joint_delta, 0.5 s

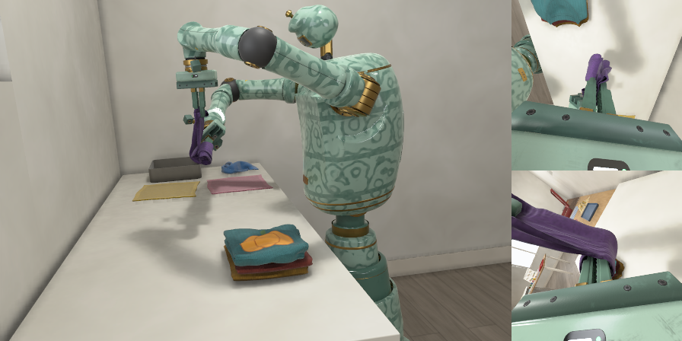R joints 102 33 -111 110 -19 0 147, 477 60 1063, 22 92 -32, 69 -38 -62, 3. L joints 123 21 -94 86 -107 120 100, 480 80 1180, 0 0 -100, 97 -25 0, 5. Torso joints 332. Base. Camera 506 1371 1282, -13 -97 -22, -99 15 -6

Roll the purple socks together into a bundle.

R498501501500612501589497 L490505500511496490511495 B500500500
